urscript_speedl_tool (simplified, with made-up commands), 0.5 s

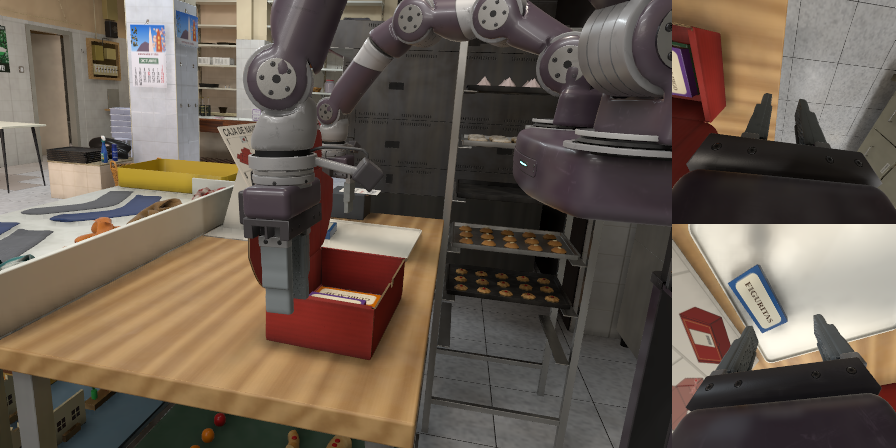R 2 258 1199, 3 100 5, 90 0 -44, 78. L -43 211 511, 6 100 -2, -30 0 -95, 34. Base. Camera 347, 1 25 97, 100 -4 0

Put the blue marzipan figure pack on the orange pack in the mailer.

right: speedl(in_tool([0.055, -0.060, 0.014, 0.03, 0.01, -0.48]), a=5)
right: rq_move(43)
left: speedl(in_tool([-0.001, -0.001, 0.000, 0.00, 0.00, 0.00]), a=5)
left: rq_move(162)
set_base([0.000, 0.000, 0.000])
